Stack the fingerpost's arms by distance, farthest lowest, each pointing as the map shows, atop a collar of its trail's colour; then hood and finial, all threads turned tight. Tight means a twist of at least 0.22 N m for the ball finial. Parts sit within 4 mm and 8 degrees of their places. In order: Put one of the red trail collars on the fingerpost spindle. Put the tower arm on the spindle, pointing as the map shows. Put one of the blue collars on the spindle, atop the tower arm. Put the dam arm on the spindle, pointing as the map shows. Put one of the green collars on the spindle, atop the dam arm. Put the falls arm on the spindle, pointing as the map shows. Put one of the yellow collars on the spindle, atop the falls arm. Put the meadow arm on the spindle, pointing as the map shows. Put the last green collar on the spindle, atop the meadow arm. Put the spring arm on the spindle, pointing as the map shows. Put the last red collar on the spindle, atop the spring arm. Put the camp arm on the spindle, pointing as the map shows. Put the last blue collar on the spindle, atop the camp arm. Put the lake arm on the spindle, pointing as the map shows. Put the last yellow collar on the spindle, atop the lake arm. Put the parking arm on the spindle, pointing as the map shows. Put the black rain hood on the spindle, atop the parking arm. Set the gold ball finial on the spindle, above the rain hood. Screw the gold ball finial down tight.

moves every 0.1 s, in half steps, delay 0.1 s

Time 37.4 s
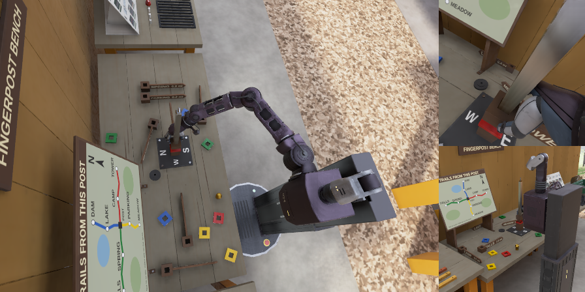C566 R502792367506597475402501482043t513512605i520568605m506568605r492536547l482536543e579715389

R502518496t501514498i500493500m499493499
R502508496t500499500i500501500m500501500
R502502496t500497500i500503500m501503500
Rt500495500i500505500m501505500
Rt501485499i500514500m500514500r500499503l500498502
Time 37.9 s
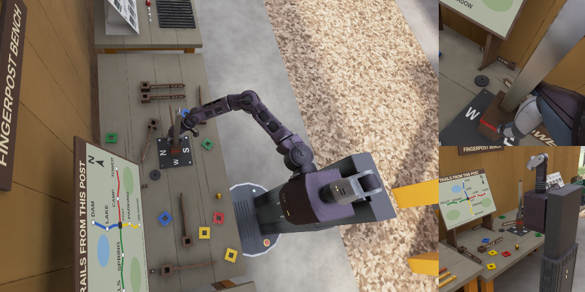C566 R503797367506597475402501482048t513510605i520570605m506570605r492536547l482536543e578718387

Rt500489499i499511500m500511500l500499502
Rt500494500i499503500m499504500r500498506l500499504
Rt500501500i500496500m499497500l500499502
Ri500496500m499496500r500500503l501498503
R500498500t500502500r500500503l501499503
